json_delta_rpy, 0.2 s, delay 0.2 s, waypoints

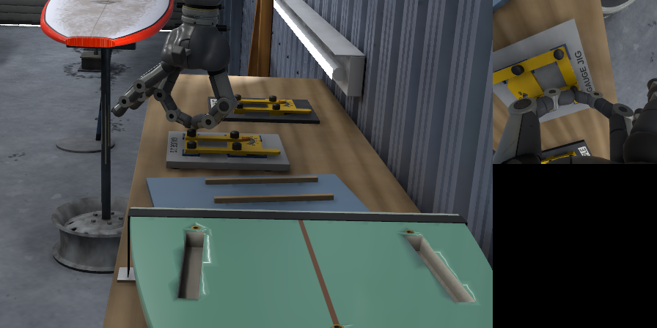R 424 487 45, -5 1 -100, -94 34 5, 0, tips 0 -12 158, 30 124 157, 0 8 161, -30 125 157. Camera 467 -882 414, 4 95 -30, 100 -3 5

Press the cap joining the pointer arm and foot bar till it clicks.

{"arm": {"position": {"x": 0.0, "y": -0.9, "z": -19.1}, "rotation": {"roll": 0.3, "pitch": -0.2, "yaw": -0.1}, "thumb": {"thumb_x": 0.0, "thumb_y": 1.4, "thumb_z": -0.4}, "index": {"index_x": 0.0, "index_y": -5.6, "index_z": 5.5}, "middle": {"middle_x": 0.0, "middle_y": -4.8, "middle_z": -1.8}, "ring": {"ring_x": 0.0, "ring_y": -7.8, "ring_z": 6.6}}}
